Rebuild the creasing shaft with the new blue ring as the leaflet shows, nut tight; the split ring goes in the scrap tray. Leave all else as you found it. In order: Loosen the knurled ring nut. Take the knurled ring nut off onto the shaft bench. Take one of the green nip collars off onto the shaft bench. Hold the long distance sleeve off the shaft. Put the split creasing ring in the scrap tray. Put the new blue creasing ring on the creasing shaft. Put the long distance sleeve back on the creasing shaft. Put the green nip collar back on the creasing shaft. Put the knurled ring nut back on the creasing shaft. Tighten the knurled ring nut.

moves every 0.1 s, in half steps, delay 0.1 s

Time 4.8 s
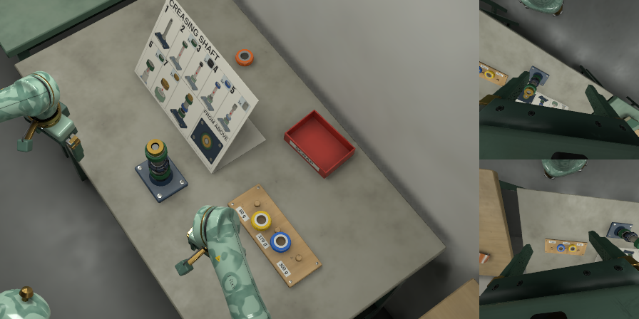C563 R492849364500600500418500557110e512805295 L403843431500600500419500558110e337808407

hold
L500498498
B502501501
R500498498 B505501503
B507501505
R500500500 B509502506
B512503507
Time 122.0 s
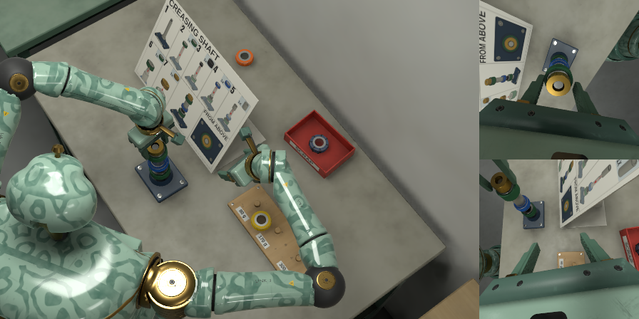C563 R500888442459581542571500570080e548845351 L451891451500600500433500425056e386802448

hold
hold
L498498500500502500460
L498498500500502500460
L500500498500500500460
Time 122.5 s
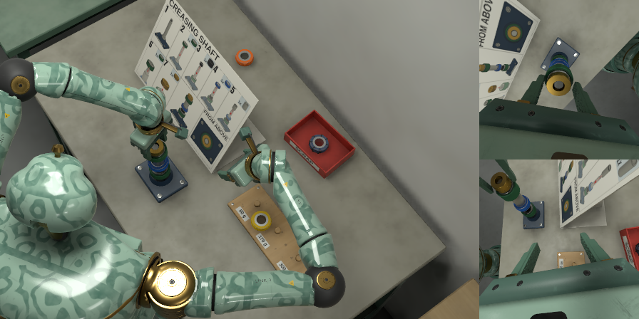C563 R500888442459581542571500570080e548845351 L451891452500600500444500417043e386801447

L500500498500500500490
L500500498500506500490
L498500498500528500490
L498500498500556500500
L498500498500582500500
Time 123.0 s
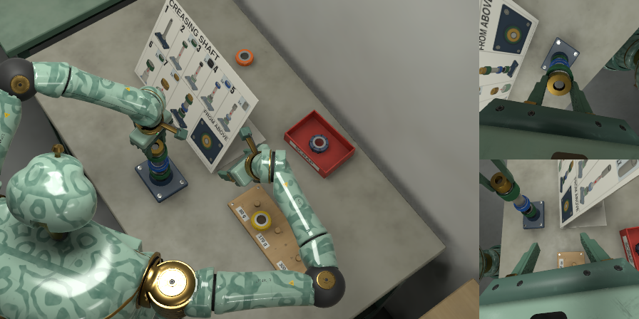C563 R500888442459581542571500570080e548845351 L451891452500600500437500422043e386802448

L498500498500600500500
L498500498500606502500
L498500498500606502500
L498502498500606502500
L498502498500606502500
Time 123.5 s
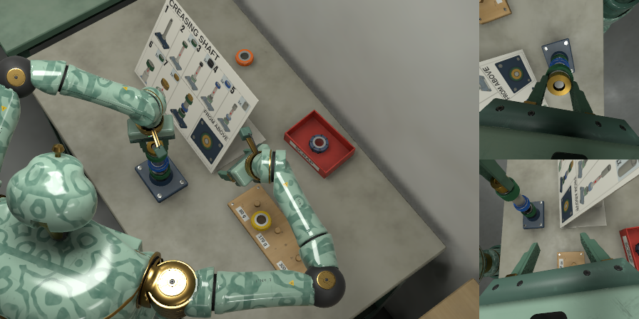C563 R500888442459581542571500570080e548845351 L451891452500600500400500497043e382811455

L498502498498606502500
L498502498498606502500
L498502498500606502500
L498502498500606502500
L498502498500606502500
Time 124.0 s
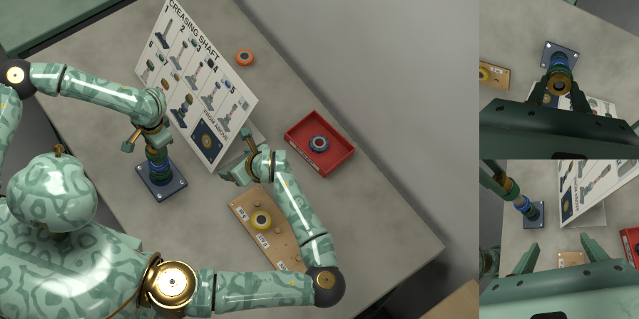C563 R500888442459581542571500570080e548845351 L451891452501600500441500581043e379823461

L498502498500606502500
L498502498500606502500
L498502498500608502500
L498502498500606502500
L498502498500606502500
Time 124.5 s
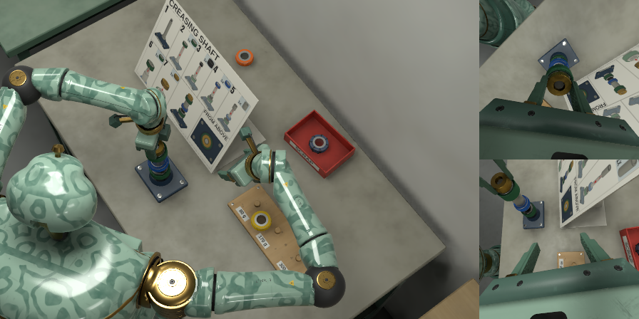C563 R500888442459581542571500570080e548845351 L451891452500600500534500594043e378833463

L498502498500606502500
L498502498500608502500
L498502498500606500500
L498502496500606500500
L498502496500606502500
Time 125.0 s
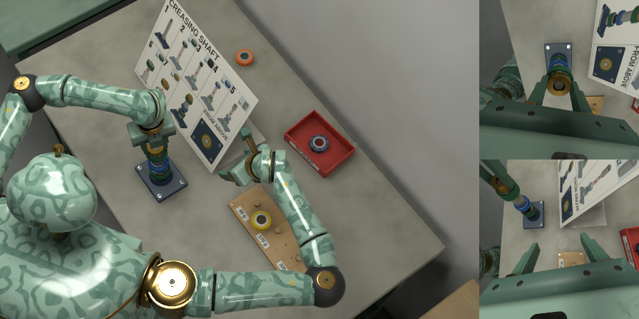C563 R500888442459581542571500570080e548845351 L451891452500600500597500525042e379843464

L498502496500606502500e510546495
L498502496500606502500
L498502496500606504500
L498502496500608504500
L496502496500608504500
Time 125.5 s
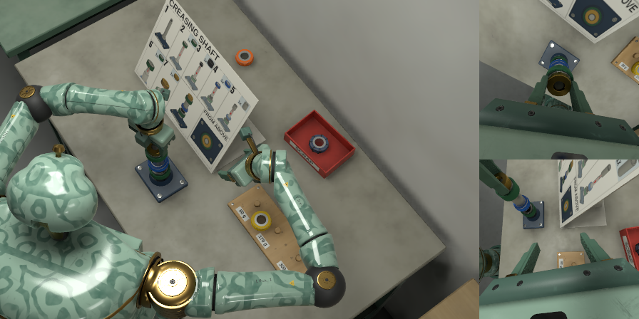C563 R500888442459581542571500570080e548845351 L451891452501600500576499434042e380854463

L496502498500606504500e506514495
L496502498500604504500e502498500
L496502498500590504500e500496500
L496502498500578504500e500496500
L496502498500572502500
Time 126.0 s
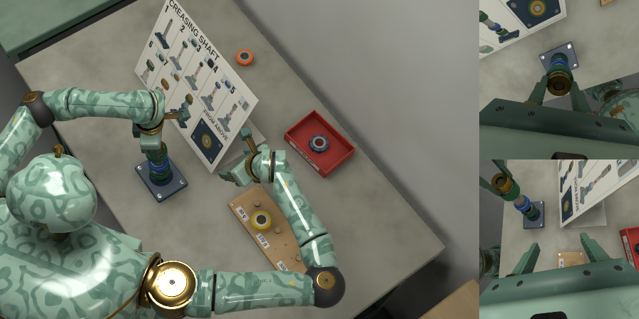C563 R500888442459581542571500570080e548845351 L451891452501600499494500400042e381858462

L498500498502570502490
L500500498502568502490
L500500498502568500490
L500500498500568500500
L500500496502564500500
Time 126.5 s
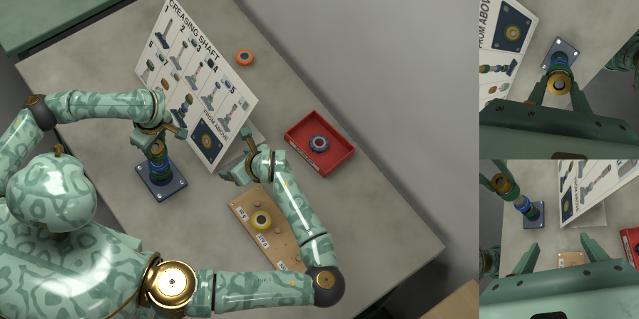C563 R500888442459581542571500570080e548845351 L450891452500600499438499422043e382861461

L500500498502540500500
L500500496500516500500
hold
hold
hold
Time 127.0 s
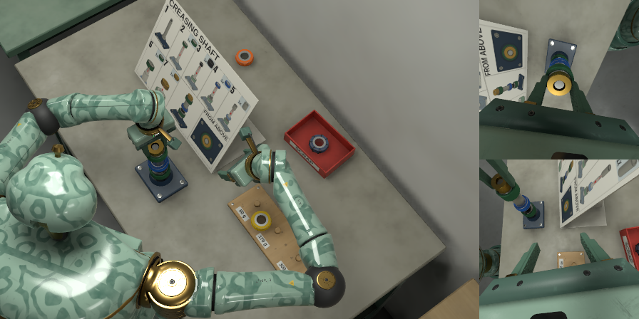C563 R500888442459581542571500570080e548845351 L451892452500600500417500444043e383863460

hold
L500500496500500500527
hold
L498498498
hold
L500490500
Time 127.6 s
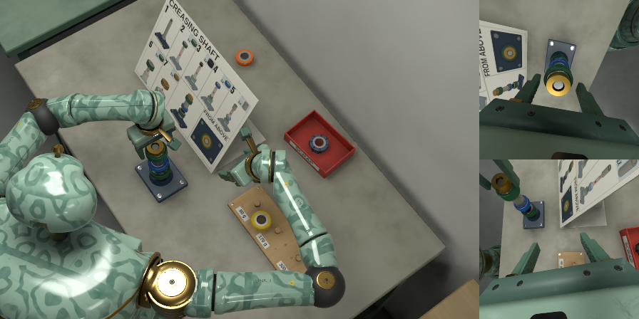C563 R500888442459581542571500570080e548845351 L450892452500600500417500444070e383863460

L500476500
L498452498
L493424495
L485408489
L474404482
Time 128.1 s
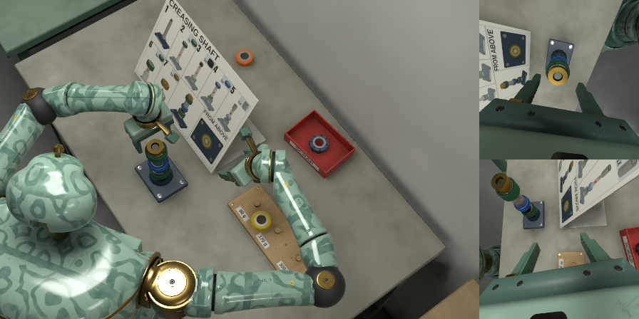C563 R500888442459581542571500570080e548845351 L450879452500600500417500444070e383854462

L470420479500500500540
L476444482
L485468489
hold
hold
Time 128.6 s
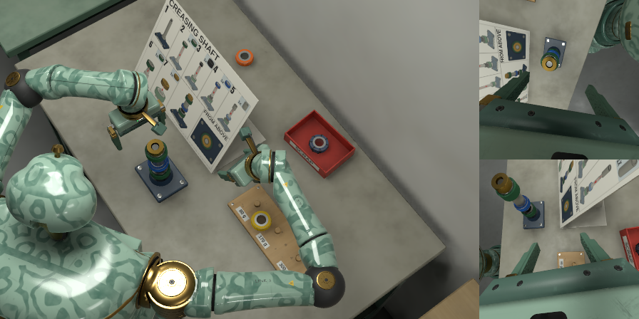C563 R500888442459581542571500570080e548845351 L444864448500600500417500444110e379836464

hold
hold
hold
hold
hold
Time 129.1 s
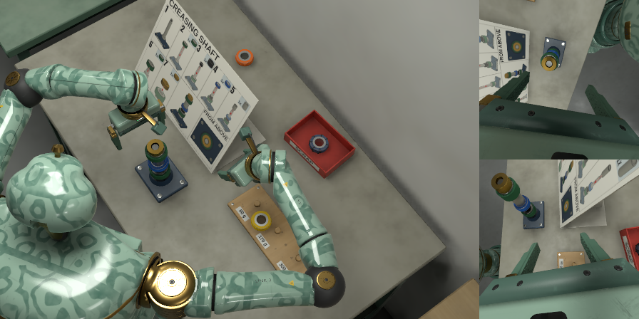C563 R500888442459581542571500570080e548845351 L444864448500600500417500444110e379836464

hold
hold
hold
hold
hold
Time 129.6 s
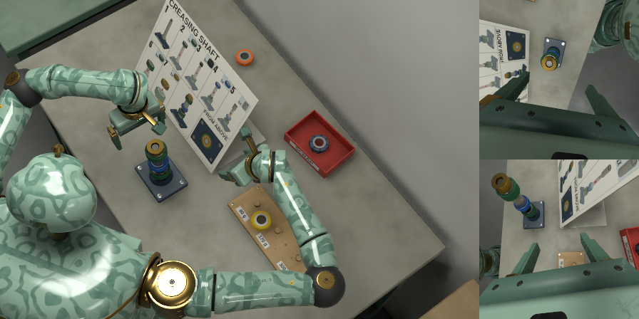C563 R500888442459581542571500570080e548845351 L444864448500600500417500444110e379836464

done
